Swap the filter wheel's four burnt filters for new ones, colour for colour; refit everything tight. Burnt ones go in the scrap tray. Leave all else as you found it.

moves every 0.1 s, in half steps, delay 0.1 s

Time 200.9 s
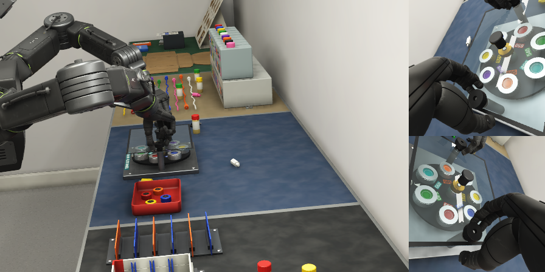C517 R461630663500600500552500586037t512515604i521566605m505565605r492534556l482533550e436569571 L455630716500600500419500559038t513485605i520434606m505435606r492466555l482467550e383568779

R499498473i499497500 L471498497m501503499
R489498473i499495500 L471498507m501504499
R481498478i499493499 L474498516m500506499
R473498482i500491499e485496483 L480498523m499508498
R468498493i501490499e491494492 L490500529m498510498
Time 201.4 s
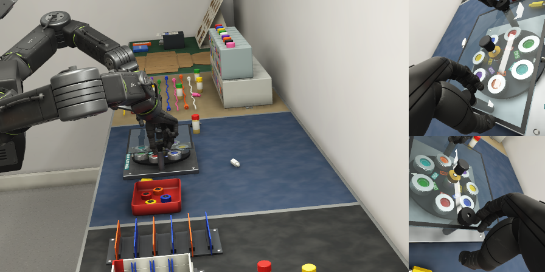C517 R462630658500600500552500585039t512515604i519569606m505564605r492534556l482533550e432571566 L450630715500600500420500560039t513485605i520436606m507430606r492466555l482467550e379568781

R466498504i501493499 L499500533m497511498
R468500515i502497500 L510500538m497511498
R473500518 L520500538m496510498
R477504523i501503501m501501501 L527502535m496506498
R479506527i500504501 L526506525m498498501
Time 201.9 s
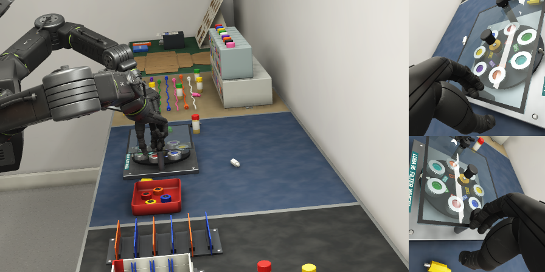C517 R456629657501600501552499585032t512515604i520559605m504560604r492534556l482533550e431570565 L449629721500600500420500560032t513485605i520436606m506445603r492466555l482467550e376570783

R485506529i500504500m502509503 L529506515m498496501
R496506531m502512504 L533506505i499491501m499495501
R507506529m502515504 L532504495i499487501m501494501
R518508524m502516504 L528504483i500484502
R526506515m501516503 L521504473i501481502m501497501
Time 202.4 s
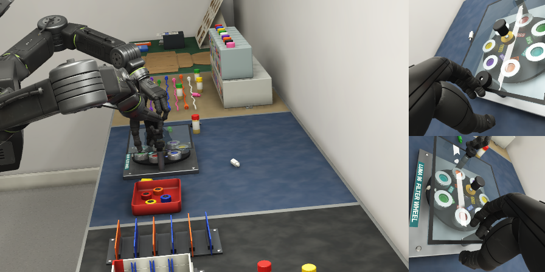C517 R453629663501600500552499586032t512515604i520563605m506556604r492534556l482533550e434569570 L455629724500600500420500560029t513485605i518448603m504439604r492466555l482467550e379571782

R528502505m500508501 L509504465i502480502e524484482
R522498493m498497499 L495498465i502487500
R519496489m498493499 L483496472i501501500
R521498487m499493499 L480496477i501507500
R523498484e494498491 L480500479i500509500
